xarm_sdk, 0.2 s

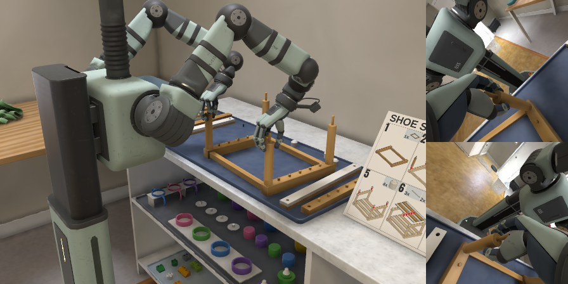R 372 -256 157, 0 0 -100, -95 31 0, 28, tips 13 19 104, 20 60 106, 5 60 105, -8 34 55. L 398 65 156, 0 -1 -100, 100 4 0, 19, tips 13 -24 104, 20 -57 106, 5 -55 105, -8 -35 48. Base. Camera -428 -1072 634, 55 75 -38, 80 -60 -2
right.set_servo_cartesian([372.4, -255.7, 157.4, 180.0, -0.2, -108.2])
right.set_gripper_position(298)
right.move_thumb(12.6, 18.6, 104.4)
right.move_index(19.7, 59.6, 105.7)
right.move_middle(5.2, 59.5, 105.2)
right.move_ring(-8.4, 33.7, 55.0)
left.set_servo_cartesian([397.7, 64.9, 156.3, -179.8, 0.3, 92.2])
left.set_gripper_position(205)
left.move_thumb(13.2, -23.7, 104.0)
left.move_index(20.1, -56.7, 105.6)
left.move_middle(4.7, -54.9, 104.8)
left.move_ring(-8.2, -35.0, 47.8)
base.move(0.0, 0.0, 0.0)

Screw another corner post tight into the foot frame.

right.set_servo_cartesian([372.2, -255.2, 157.3, 179.9, -0.2, -106.1])
right.set_gripper_position(194)
right.move_thumb(12.6, 23.3, 104.4)
right.move_index(19.7, 54.2, 105.6)
right.move_middle(5.2, 54.9, 105.2)
right.move_ring(-8.3, 33.7, 55.1)
left.set_servo_cartesian([398.3, 64.6, 156.5, -180.3, -0.2, 90.2])
left.set_gripper_position(203)
left.move_thumb(13.2, -22.7, 104.0)
left.move_index(20.1, -57.7, 105.5)
left.move_middle(4.7, -55.9, 104.8)
left.move_ring(-8.2, -34.7, 47.1)
base.move(0.1, 0.0, 0.0)
